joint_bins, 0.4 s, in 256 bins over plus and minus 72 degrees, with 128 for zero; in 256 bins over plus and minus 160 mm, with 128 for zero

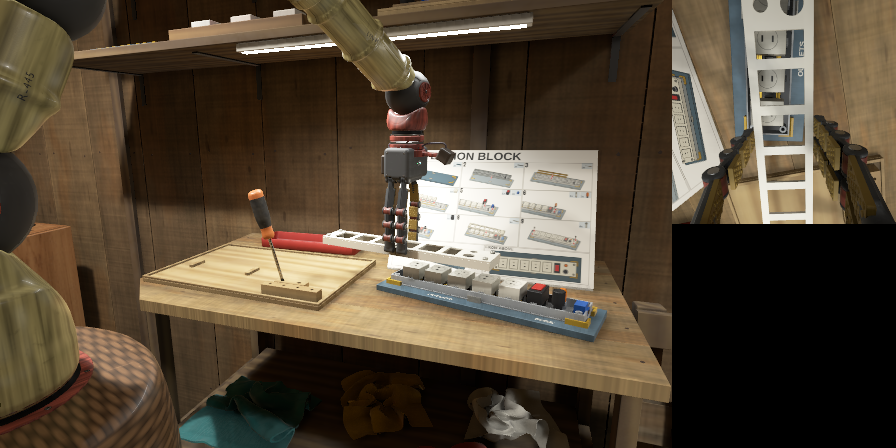R joints 6 25 27 70 1 57 -103, 699 -65 908, 0 1 -100, -99 -11 0, 65. Torso joints 140. Base. Camera -48 -530 1130, 74 64 -21, 65 -76 -2

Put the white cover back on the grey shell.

141 137 124 118 129 132 119 108 128 128 128 128
